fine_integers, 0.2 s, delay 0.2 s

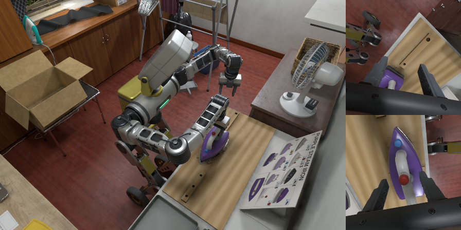R 369 64 174, 0 0 -100, -100 0 0, 60. L 307 321 212, 0 0 -100, 90 43 0, 60. Base. Camera 602 -630 1065, -39 56 -74, 82 57 0
36862,6366,17373,-22226,22183,-52,6037,30682,32067,21185,16723,26591,-14,5977,0,0,0

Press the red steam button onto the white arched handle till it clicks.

36322,4564,19761,-22183,22234,-55,6037,30682,32071,21180,16721,26592,-15,5977,1,-2,-1
